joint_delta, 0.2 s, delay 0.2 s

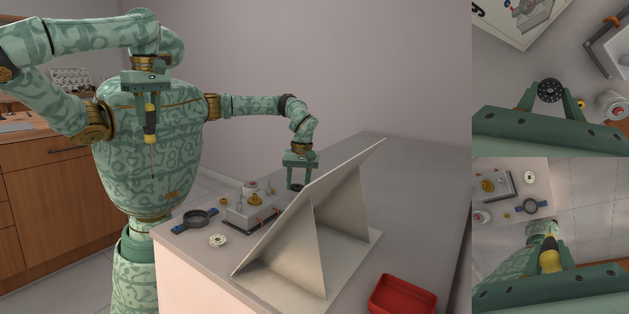R joints 151 45 -90 124 -84 122 -142, 318 -166 296, -1 0 -100, 5 -100 0, 29. L joints 107 48 -96 102 124 -104 31, 529 242 51, 1 -1 -100, -81 -59 0, 46. Torso joints 225. Base. Camera 960 -549 447, -63 70 -32, 74 67 2

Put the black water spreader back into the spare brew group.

R500501500500499500499490 L612469498484639409559493 B500500500
